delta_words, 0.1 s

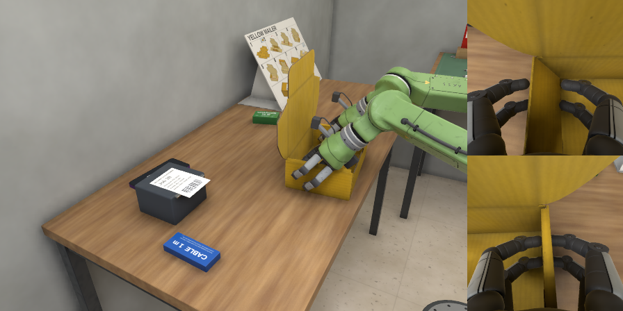R 242 488 941, -56 75 35, 48 -5 88, 5, tips 18 -10 128, 18 11 129, -18 11 129, -18 -10 128. L 142 478 744, -63 74 25, 44 7 90, 44, tips 19 30 131, 18 -30 131, -18 -30 131, -18 31 131. Base. Camera 512, -2 48 87, 100 5 0

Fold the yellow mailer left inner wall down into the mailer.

R right 1 down 8 near 1 tipleft 1 close 5t500508495i498484490m500484489r500513491 L left 1 close 1t500501500i500501500m500500500r500496499 B500500500
